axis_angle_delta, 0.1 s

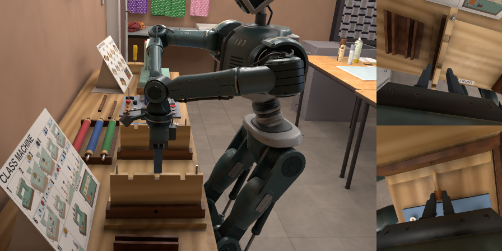R 375 -88 53, 3 26 -97, 99 -16 -1, 15. L 451 367 178, 0 1 -100, -17 -99 -1, 36. Base. Camera 625 1256 651, -25 -89 -37, -97 25 5

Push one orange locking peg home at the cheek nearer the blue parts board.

right position: 0.3 0.9 -0.4; rotation: -0.82 -0.41 0.40 0.9; gripper: 0.1
left position: 0.0 0.0 0.1
base: 0.0 0.0 0.0
